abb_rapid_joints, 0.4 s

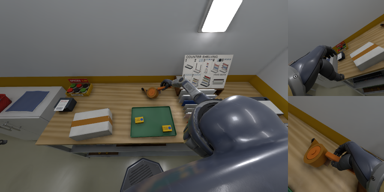R joints 70 56 -80 44 101 -37 -33, 569 -502 120, 19 30 -93, 97 -22 13, 20, tips 15 33 125, 21 69 125, 4 67 126, -13 58 121, -28 61 109. L joints 106 48 -55 117 87 -81 -26, 380 378 398, 35 -13 -93, -87 32 -37, 78, tips 15 0 124, 21 -93 125, 4 -93 125, -13 -94 122, -27 -92 108. Torso joints 775. Base. Head -29 51. Camera 99 -38 781, 55 -31 -77, -49 -87 0
T_ROB_R: MoveAbsJ [70.2,56.1,-79.8,43.8,101.3,-37.3,-32.8], vmax, fine, tool0;
T_ROB_R: g_MoveTo 19.7;
T_ROB_R: Set_thumb [15.3,33.2,125.0];
T_ROB_R: Set_index [20.8,68.7,125.4];
T_ROB_R: Set_middle [3.7,67.0,126.5];
T_ROB_R: Set_ring [-12.8,58.1,121.2];
T_ROB_R: Set_little [-27.8,61.2,109.0];
T_ROB_L: MoveAbsJ [106.3,47.7,-55.2,117.4,87.2,-81.4,-25.9], vmax, fine, tool0;
T_ROB_L: g_MoveTo 78.4;
T_ROB_L: Set_thumb [15.3,-0.1,124.2];
T_ROB_L: Set_index [21.3,-93.5,124.9];
T_ROB_L: Set_middle [3.8,-93.4,125.3];
T_ROB_L: Set_ring [-12.6,-93.7,121.6];
T_ROB_L: Set_little [-27.0,-91.6,108.2];
Set_torso [774.7];
Set_base [0.0,0.0,0.0];
Set_head [-29.1,50.6];

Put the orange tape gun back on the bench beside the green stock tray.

T_ROB_R: MoveAbsJ [62.2,52.1,-72.2,29.0,105.2,-37.0,-47.6], vmax, fine, tool0;
T_ROB_R: g_MoveTo 3.8;
T_ROB_R: Set_thumb [16.0,47.7,121.2];
T_ROB_R: Set_index [20.9,62.0,124.1];
T_ROB_R: Set_middle [3.8,59.7,124.6];
T_ROB_R: Set_ring [-11.9,53.8,119.3];
T_ROB_R: Set_little [-27.8,61.5,109.0];
T_ROB_L: MoveAbsJ [106.3,47.7,-55.2,117.3,87.2,-81.4,-25.9], vmax, fine, tool0;
T_ROB_L: g_MoveTo 78.1;
T_ROB_L: Set_thumb [15.3,0.0,124.2];
T_ROB_L: Set_index [21.3,-93.6,124.8];
T_ROB_L: Set_middle [3.9,-93.3,124.8];
T_ROB_L: Set_ring [-12.6,-93.9,121.6];
T_ROB_L: Set_little [-27.8,-95.1,106.6];
Set_base [0.0,0.1,0.0];
